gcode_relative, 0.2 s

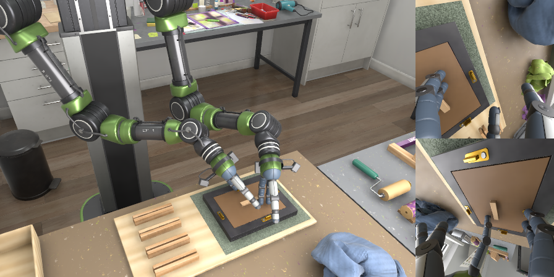R 537 300 80, 36 51 -78, -92 7 -38, 126, tips 0 -75 145, 12 75 146, -12 74 147. L 612 337 82, 47 -15 -87, 82 -29 49, 126, tips 0 75 145, 12 -76 146, -12 -73 147. Base. Camera 1157 -65 809, -75 29 -60, 35 94 1

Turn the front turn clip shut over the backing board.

T1 G91 G1 X-1.6 Y5.7 Z0.7 A0.0 B0.0 C0.0 S115.8
T1 M100 (index) 0.0 -1.1 0.5
T2 M100 (index) 0.0 1.3 1.2
